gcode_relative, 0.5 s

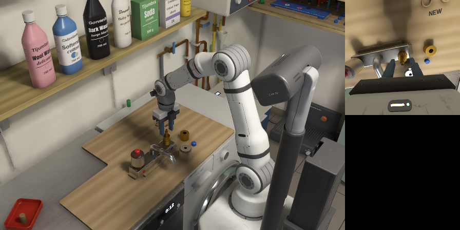R 511 -43 126, 0 0 -100, -12 -99 0, 41. Base. Camera -306 886 1147, 51 -61 -61, -77 -64 0

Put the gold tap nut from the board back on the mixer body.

G91 G1 X-6.1 Y-53.7 Z26.7 A0.0 B0.0 C0.0 S54.9
